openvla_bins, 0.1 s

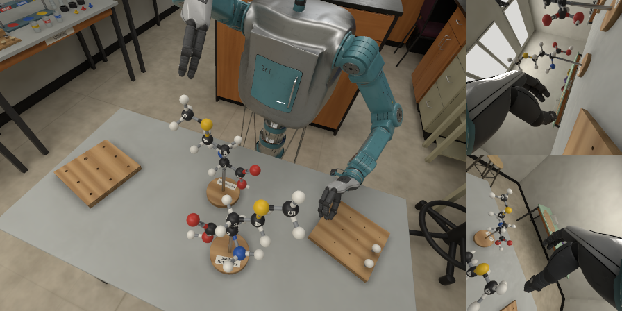R -92 -200 503, -33 70 64, 6 69 -72, 87, tips 15 -4 125, 24 98 126, 6 98 125. L 295 185 753, -31 95 -4, 68 25 69, 33, tips 15 -23 124, 24 -71 125, 6 -71 125. Base. Camera 779, 5 -64 -77

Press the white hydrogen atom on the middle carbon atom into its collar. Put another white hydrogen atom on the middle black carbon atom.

138 142 138 131 150 132 233 128 128 128 128 128 128 128 128 128 142 133 127 135 128 123 88 128 128 128 128 128 128 128 128 128 128 128 128
